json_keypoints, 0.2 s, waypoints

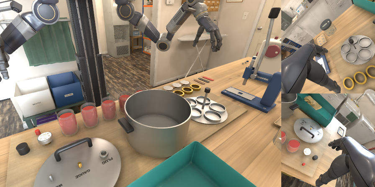R 370 -394 279, 0 0 -100, 100 0 0, 96, tips 15 -12 123, 21 106 124, 4 106 125, -13 107 122, -28 104 102. L 519 403 278, -1 0 -100, -100 0 1, 96, tips 15 12 123, 21 -106 124, 4 -106 125, -13 -107 122, -28 -104 102. Base. Camera 970 -293 450, -71 49 -50, 57 82 0
{"right": {"points": [370.8, -393.8, 399.1, 312.3, -393.8, 279.3, 428.3, -393.8, 278.8], "thumb": [14.9, -12.0, 123.1], "index": [21.1, 105.6, 124.2], "middle": [3.9, 106.3, 125.3], "ring": [-12.6, 106.7, 121.6], "little": [-28.1, 104.3, 102.2]}, "left": {"points": [519.8, 403.2, 398.1, 461.0, 403.3, 278.5, 577.0, 403.3, 277.7], "thumb": [15.0, 12.0, 123.1], "index": [21.1, -105.7, 124.2], "middle": [4.0, -106.2, 125.3], "ring": [-12.6, -106.9, 121.5], "little": [-28.1, -104.4, 102.2]}, "base": [0.0, 0.0, 0.000]}

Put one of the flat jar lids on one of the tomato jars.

{"right": {"points": [368.9, -393.5, 399.7, 310.4, -393.6, 279.9, 426.4, -393.6, 279.5]}, "left": {"points": [517.7, 403.8, 398.9, 459.1, 403.7, 279.2, 575.1, 403.7, 278.6]}, "base": [9.2, 0.1, -0.016]}
